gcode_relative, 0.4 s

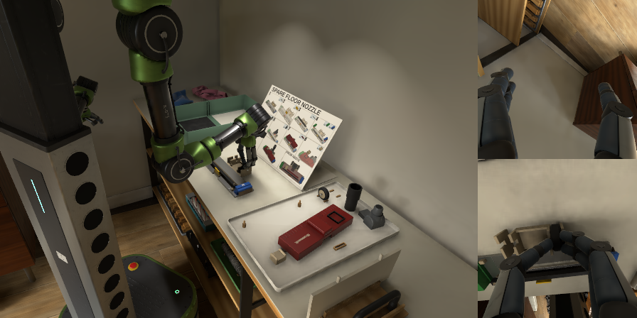R 456 -296 830, -2 -4 -100, -49 -87 5, 9, tips 0 -15 144, 12 12 146, -12 12 146. L 282 427 853, 33 35 -88, -94 6 -33, 126, tips 0 75 145, 12 -74 147, -12 -74 147. Base. Camera -496 -797 1529, 74 41 -53, 50 -86 2

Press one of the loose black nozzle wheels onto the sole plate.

T1 G91 G1 X0.7 Y0.2 Z5.2 A0.0 B0.0 C0.0 S0.0
T1 M100 (thumb) 0.0 4.8 -3.5
T1 M100 (index) 0.0 -5.0 -2.5
T1 M100 (middle) 0.0 -4.2 -2.6
